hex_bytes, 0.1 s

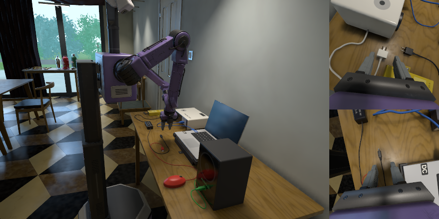R 26 492 1119, -11 93 36, 96 0 29, 37. L 70 509 1611, 28 79 -54, -88 0 -47, 54. Base. Camera 585, 1 31 95, 100 -3 0

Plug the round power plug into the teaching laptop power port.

8057E88448008008009C18008008008008008006DC800800800
